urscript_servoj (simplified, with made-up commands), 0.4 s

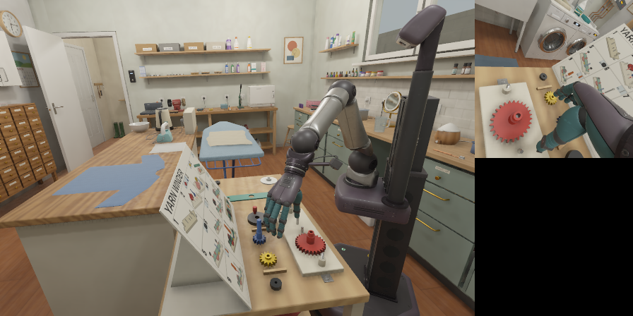R joints -48 29 28 83 -16 34 4, 256 568 80, -1 1 -100, 26 97 0, 94, tips 14 -7 124, 21 102 125, 4 101 125, -13 101 122, -27 99 105. Torso joints 498. Base. Camera 132 1104 469, 43 -84 -33, -90 -44 -4
servoj([-0.8412, 0.5069, 0.4940, 1.4500, -0.2822, 0.5941, 0.0761])
rq_move(6)
set_thumb([0.014, -0.007, 0.124])
set_index([0.021, 0.102, 0.125])
set_middle([0.004, 0.101, 0.125])
set_ring([-0.013, 0.101, 0.122])
set_little([-0.027, 0.099, 0.105])
set_torso([0.498])
set_base([0.000, 0.000, 0.0000])

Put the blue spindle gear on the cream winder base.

servoj([-0.7787, 0.6105, 0.4878, 1.2492, -0.2687, 0.6948, -0.0138])
rq_move(5)
set_thumb([0.015, -0.007, 0.124])
set_index([0.021, 0.101, 0.125])
set_ring([-0.013, 0.102, 0.122])
set_little([-0.028, 0.101, 0.104])
